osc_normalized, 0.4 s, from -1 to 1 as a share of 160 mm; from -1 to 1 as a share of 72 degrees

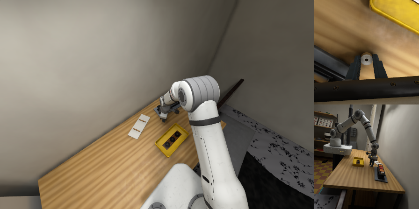R 342 485 904, -1 -1 -100, -88 -48 1, 24. Base. Head 45 50. Camera -22 205 1633, 46 45 -77, 71 -71 0

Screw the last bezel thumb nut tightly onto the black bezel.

[0.015, 0.033, 0.175, -0.001, 0.000, 0.104, 0.65, 0.000, 0.000, 0.000, 0.000, 0.000]
